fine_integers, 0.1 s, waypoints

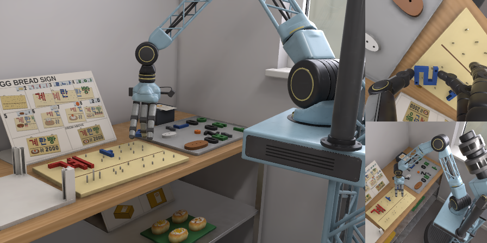R 664 31 84, 0 1 -100, -51 86 0, 56, tips 0 -41 176, 30 108 169, 0 39 178, -30 116 165. Camera -266 1140 490, 55 -80 -25, -82 -58 3
66371,3115,8416,-8325,30267,78,5634,0,-4100,17608,3034,10755,16942,0,3864,17827,-3034,11568,16478

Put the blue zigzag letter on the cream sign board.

69482,15031,8391,-15982,26898,103,4260,0,-3820,17515,3034,10857,16902,0,3383,17769,-3034,11596,16472
